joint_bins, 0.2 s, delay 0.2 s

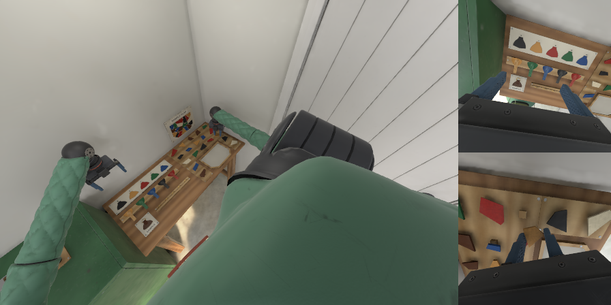R joints 8 40 1 74 39 -86 60, 657 -718 52, 0 0 -100, -95 -32 0, 36. L joints 44 15 -54 92 44 -106 55, 763 -36 262, 0 0 -100, 0 -100 0, 110. Torso joints 944. Base. Camera 107 -69 929, 34 -50 -80, -83 -57 1

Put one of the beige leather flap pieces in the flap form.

122 121 132 134 123 127 148 80 128 128 128 127 128 128 128 255 128 128 128 128
